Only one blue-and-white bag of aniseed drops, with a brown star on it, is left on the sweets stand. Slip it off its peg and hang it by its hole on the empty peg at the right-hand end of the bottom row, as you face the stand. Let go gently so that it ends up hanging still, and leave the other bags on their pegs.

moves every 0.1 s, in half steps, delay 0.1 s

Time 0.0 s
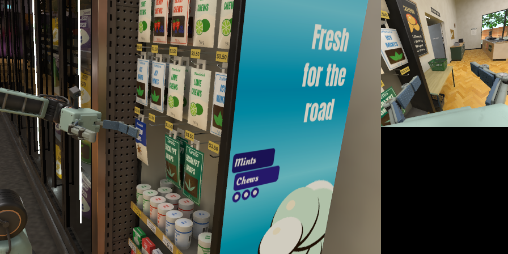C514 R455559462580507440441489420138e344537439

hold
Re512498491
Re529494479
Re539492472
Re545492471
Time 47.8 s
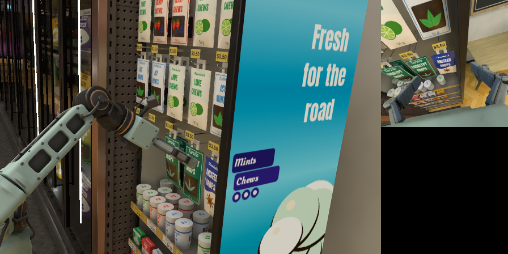C514 R496573469571554544553499415138e407586379

hold
hold
hold
hold
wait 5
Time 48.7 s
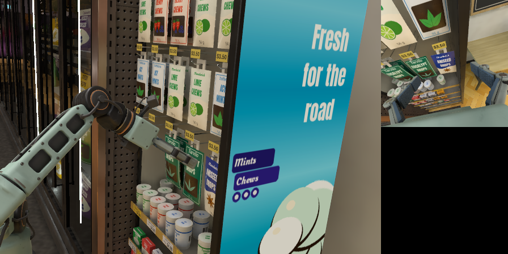C514 R496573469571554544553499415138e407586379

hold
hold
hold
hold
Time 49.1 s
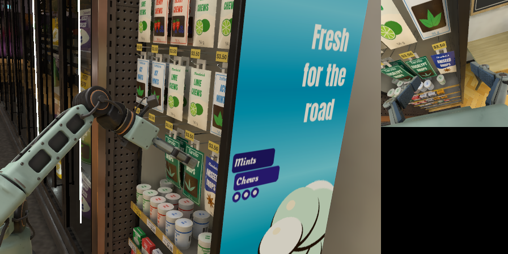C514 R496573469571554544553499415138e407586379

hold
hold
hold
hold
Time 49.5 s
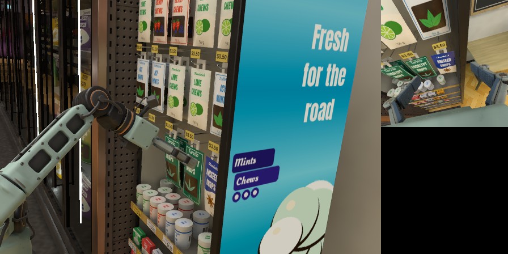C514 R496573469571554544553499415138e407586379

hold
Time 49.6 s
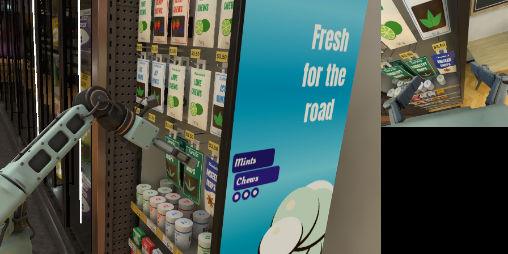C514 R496573469571554544553499415138e407586379

hold
hold
hold
hold
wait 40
done
